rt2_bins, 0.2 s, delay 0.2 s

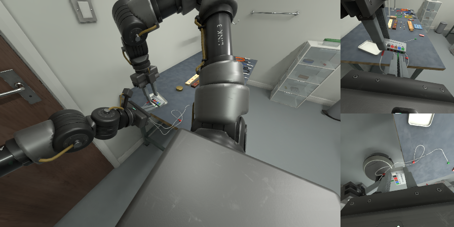R 379 -418 192, -18 -5 -98, -18 -98 9, 34. L 345 -366 168, -9 -92 -38, -98 16 -15, 3. Camera 90 -72 499, 35 -63 -69, -87 -48 0

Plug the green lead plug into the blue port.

0 128 128 128 128 128 128 255 128 127 128 128 128 128 255
